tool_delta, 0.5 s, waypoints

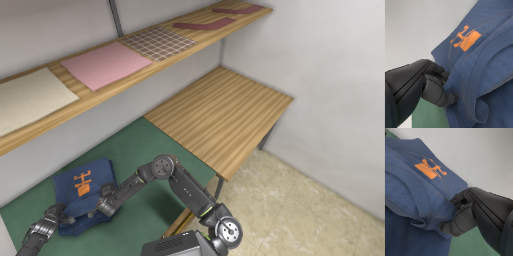R -404 927 358, -13 98 14, -48 -19 86, 27, tips 13 20 104, 17 60 105, 3 60 105, -10 60 102, -23 62 92. L -579 925 265, -10 99 9, 49 13 -86, 22, tips 12 -23 104, 18 -58 105, 3 -58 105, -11 -57 102, -23 -59 92. Base. Camera 1766, 2 75 66, 100 -2 0

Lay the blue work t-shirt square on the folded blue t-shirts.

R500495502502500500519t500487500i500507500m501510500r500507500l500507500 L500502502502500500510t501509501i500498500m500498500r500497500l500497500 B500501500
